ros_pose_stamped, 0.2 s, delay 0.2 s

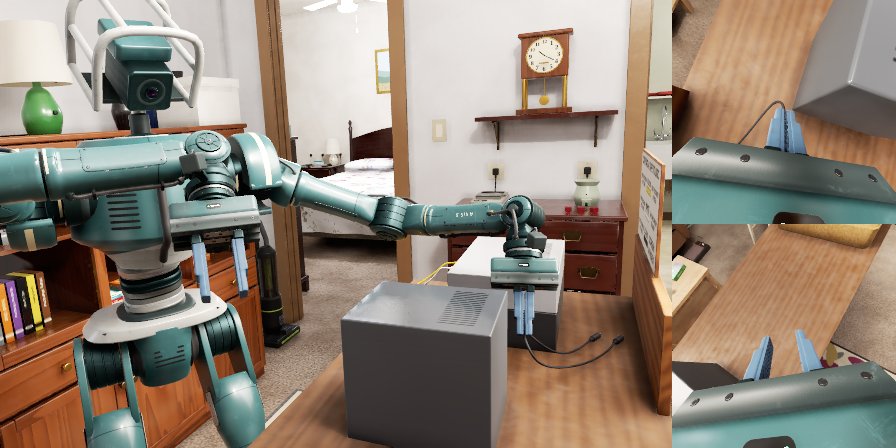R 527 -15 301, 67 -18 -72, -25 -97 0, 33. L 548 492 122, 36 -39 -85, -75 -66 -1, 2. Base. Camera 1120 -190 494, -85 48 -20, 50 86 -6
right_pose: {position: {x: 0.5267, y: -0.0148, z: 0.3010}, orientation: {x: 0.919, y: -0.120, z: 0.371, w: 0.047}}
right_gripper: {position: 0.0330}
left_pose: {position: {x: 0.5477, y: 0.4919, z: 0.1225}, orientation: {x: 0.876, y: -0.396, z: 0.252, w: 0.109}}
left_gripper: {position: 0.0023}
base: {forward: 0.0000, left: 0.0000, turn_left: 0.000}

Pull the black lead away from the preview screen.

right_pose: {position: {x: 0.5267, y: -0.0148, z: 0.3008}, orientation: {x: 0.919, y: -0.120, z: 0.372, w: 0.047}}
left_pose: {position: {x: 0.5459, y: 0.4856, z: 0.2162}, orientation: {x: 0.870, y: -0.359, z: 0.314, w: 0.126}}
left_gripper: {position: 0.0002}
base: {forward: 0.0000, left: 0.0001, turn_left: 0.000}
